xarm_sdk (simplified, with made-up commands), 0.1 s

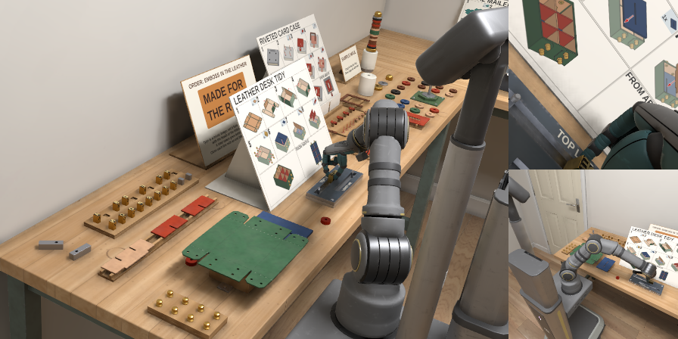R 336 -435 34, 1 -10 -100, 100 -5 2, 4, tips 13 27 104, 14 49 106, 6 38 53. Base. Camera -196 1185 887, 38 -80 -46, -87 -48 12
arm.set_servo_cartesian([335.8, -434.8, 34.2, 179.1, 5.6, 87.3])
arm.set_gripper_position(39)
arm.move_thumb(13.5, 27.1, 104.0)
arm.move_index(14.0, 49.1, 105.5)
arm.move_middle(5.6, 37.6, 53.1)
base.move(0.0, 0.0, 0.0)

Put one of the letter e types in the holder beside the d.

arm.set_servo_cartesian([336.3, -435.3, 35.9, 179.2, 5.7, 87.3])
arm.set_gripper_position(48)
arm.move_thumb(13.5, 26.2, 104.0)
arm.move_index(14.0, 50.1, 105.5)
arm.move_middle(5.6, 37.7, 53.0)
base.move(0.1, 0.1, 0.0)
